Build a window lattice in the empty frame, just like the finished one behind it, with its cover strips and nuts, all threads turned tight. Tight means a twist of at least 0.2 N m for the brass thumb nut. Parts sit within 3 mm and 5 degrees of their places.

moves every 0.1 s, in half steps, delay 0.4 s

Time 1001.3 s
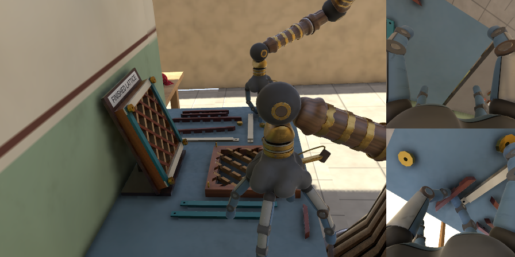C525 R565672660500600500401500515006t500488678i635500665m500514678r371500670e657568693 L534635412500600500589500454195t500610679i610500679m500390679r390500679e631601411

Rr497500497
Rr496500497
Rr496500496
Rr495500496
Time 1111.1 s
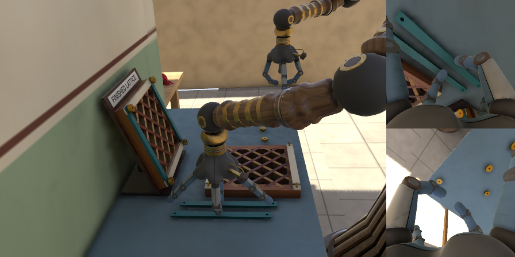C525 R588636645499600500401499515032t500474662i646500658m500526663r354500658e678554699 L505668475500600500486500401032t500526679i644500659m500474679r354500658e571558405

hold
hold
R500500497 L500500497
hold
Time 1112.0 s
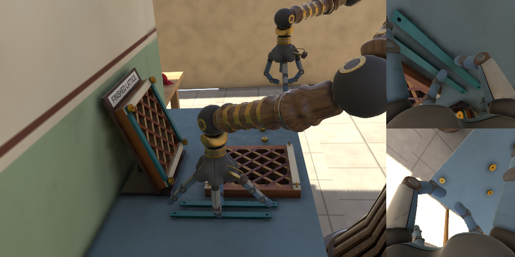C525 R589636646500600500401500516032t500474662i646500658m500526663r354500658e678554699 L504669475500600500487500401032t500526679i644500659m500474679r354500658e571558405

L503524500m500505500
L503522500t500495500m500505500
R503498500 L502514499t500495500m500505500e495502507
Lt500495500m500506500
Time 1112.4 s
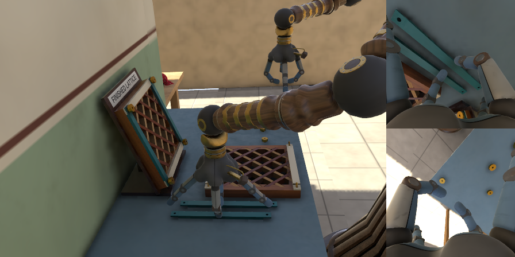C525 R589636646500600500401500516032t500474662i646500658m500526663r354500658e678554699 L504670474500600500487500401028t500524679i643500660m500476679r354500658e571558406

Lt500499499m500503498
L501500492t500497497i501500499m500507495r503500502
L500502484t500493496i497500502m500511493r507500506
L500500474t500492496i493500506m500512494r508500506
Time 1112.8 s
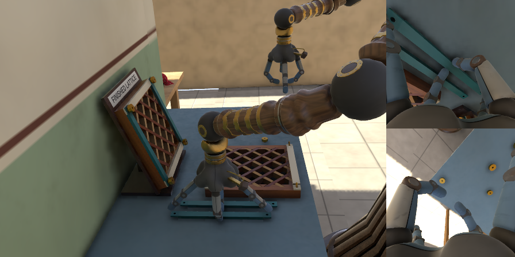C525 R589636646500600500401500516032t500474662i646500658m500526663r354500658e678554699 L504673475500600500487500401019t500519679i643500660m500480680r354500658e571559407

L499498467i492500506r508500506
L497500471i494500504r508500506
L498500481i495500503r508500505
Li494500504r508500505
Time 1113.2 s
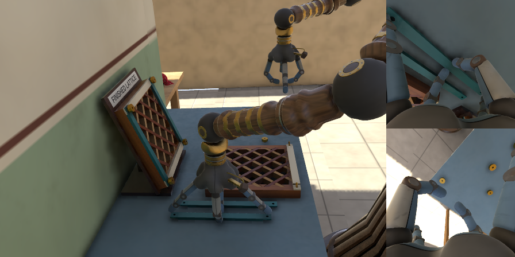C525 R589636646500600500401500516032t500474662i646500658m500526663r354500658e678554699 L504673471500600500487500401018t500518678i637500665m500481678r360500662e572559405

Li492500505r508500505
L502500499r508500505
Lr509500505
Lt500495497i498500501m500509495r505500503
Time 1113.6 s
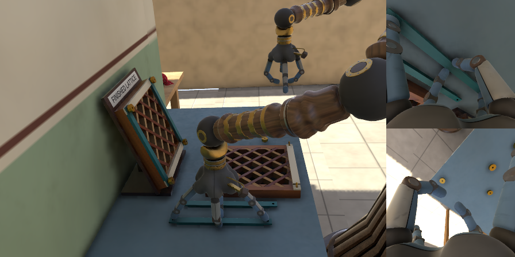C525 R589636646500600500401500516032t500474662i646500658m500526663r354500658e678554699 L503673467500600500487500401017t500518678i630500670m500481679r370500669e573559404

Lt500498499i499500500m500503498r501500500
Lt500501500i501500500m500499500r497500498
Lt500502500m500499500
Lt500502500m500499500r498500499
Lt500503500i498500501m500498500
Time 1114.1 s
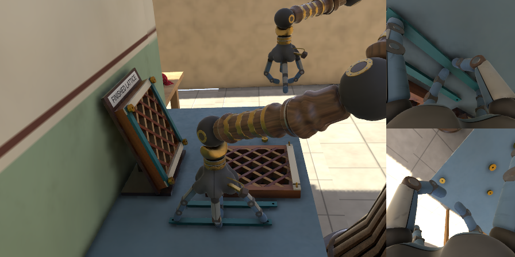C525 R589636646500600500401500516032t500474662i646500658m500526663r354500658e678554699 L503673467500600500487500401018t500519678i626500672m500481679r376500673e574559404

Lt500505500i502500498m500495499r496500498
Li506500496m500494499r489500493
Li514500489m500496500r487500491
Lr487500491
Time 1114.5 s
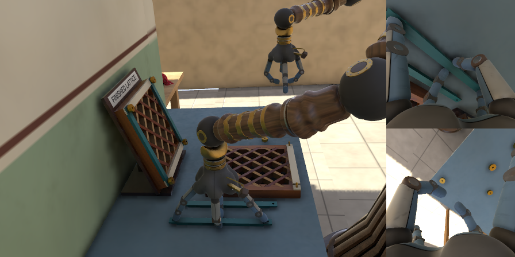C525 R589636646500600500401500516032t500474662i646500658m500526663r354500658e678554699 L503673467500600500487500401023t500521678i627500672m500479679r373500671e573559404

Li506500495r491500493
hold
Lr497500498
Lt500501500i505500496
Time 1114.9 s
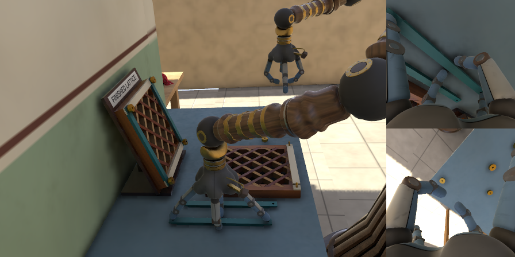C525 R589636646500600500401500516032t500474662i646500658m500526663r354500658e678554699 L503673467500600500487500401032t500525678i636500666m500474679r360500663e573559404

L502498499i505500496
L502494499i505500496
L503488500i505500496r499500499
L503476500i504500496
L502460499r498500498
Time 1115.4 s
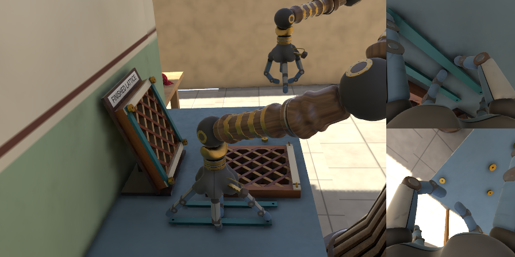C525 R589636646500600500401500516032t500474662i646500658m500526663r354500658e678554699 L503673467500600500487500401033t500526678i639500664m500473679r355500658e574559404

L502442499i504500496e494468487
L502432499i503500497e493458482
L502434499
L500444500
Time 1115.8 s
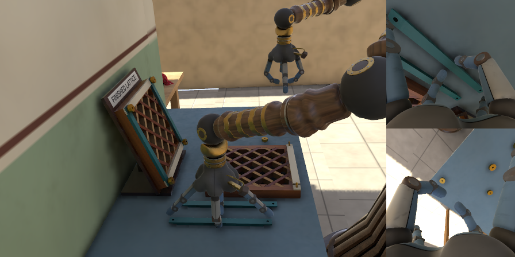C525 R589636646500600500401500516032t500474662i646500658m500526663r354500658e678554699 L504669467500600500487500401033t500526678i643500661m500473679r356500659e574556402

L500460500i503500497r497500497
L503476500
L503488500i503500497
L502496499i506500495
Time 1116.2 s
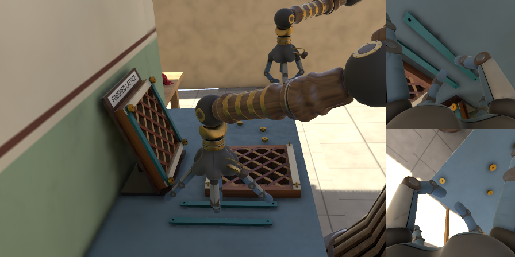C525 R589636646500600500401500516032t500474662i646500658m500526663r354500658e678554699 L503655467500600500487500401033t500526678i641500662m500473679r356500660e573548398

hold
Li505500496
Lt500500501i503500497
Lt500512505m500488504
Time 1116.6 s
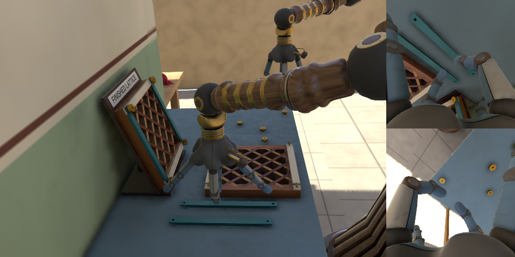C525 R589636646500600500401500516032t500474662i646500658m500526663r354500658e678554699 L504651467500600500487500401033t500526678i639500663m500473679r356500660e573547397

Lt500536508m500461508
Lt500558506m500436505
Lt500559498m500432496
Lt500546492m500453492
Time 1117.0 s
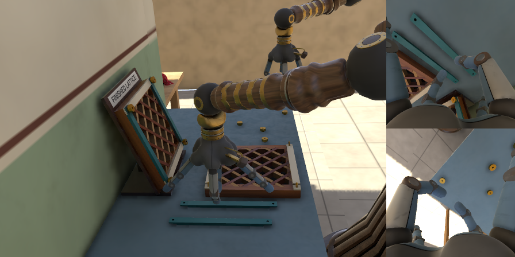C525 R589636646500600500401500516032t500474662i646500658m500526663r354500658e678554699 L503651467500600500487500401034t500527679i645500659m500473679r356500660e573547397

Lt500527493m500476493
Lt500513496
hold
Lt500498499m500500499r498500498
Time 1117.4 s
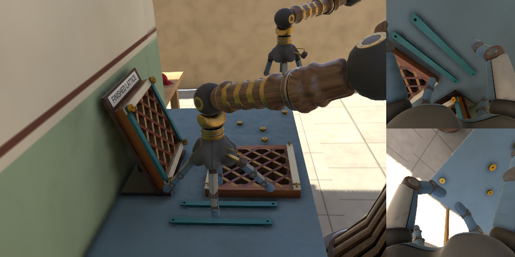C525 R589636646500600500401500516032t500474662i646500658m500526663r354500658e678554699 L503651467500600500487500401167t500592685i646500657m500405684r356500660e573547397

Lt500484500m500506500
L502502499t500486500m500512500
L502504499500498500500t500490500m500512500
L501504502t500495499m500511499
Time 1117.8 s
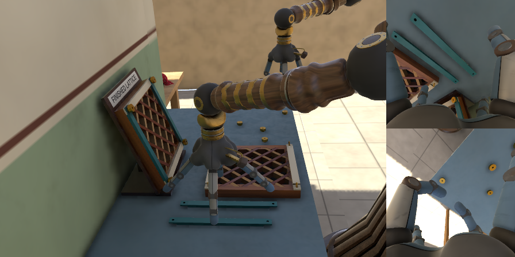C525 R589636646500600500401500516032t500474662i646500658m500526663r354500658e678554699 L503651467500600500487500401195t500610679i646500657m500391679r356500660e573547397

L501504502500498500500m500511500
L502504499t500496500m500511500
L502502499500498500500t500494500m500512500
L502502499t500492500m500511500
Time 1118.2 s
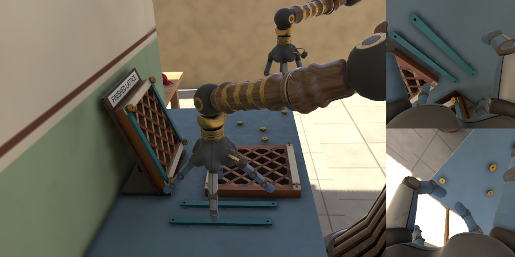C525 R589636646500600500401500516032t500474662i646500658m500526663r354500658e678554699 L503652467500600500487500401171t500595679i646500657m500404679r357500661e573547398

L502504499500498500500t500492500m500512500
L503506500500496500500t500492500m500512500
L503508500500494500500t500493500m500512500
L502508499499494498500t500492500m500512500
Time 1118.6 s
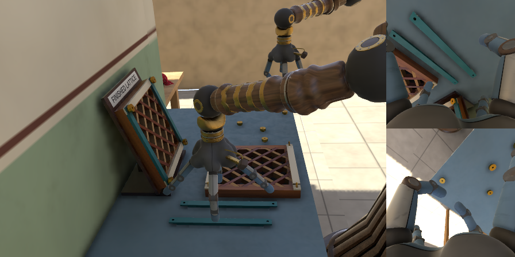C525 R589636646500600500401500516032t500474662i646500658m500526663r354500658e678554699 L503653467500600500489500401151t500588679i646500657m500418679r357500661e573548398

L502508499499494498500t500492500m500512500
L500508500500494500500t500492500m500512500
L502508499500494500500t500490500m500512500
L503506500500494500500t500488500m500512500
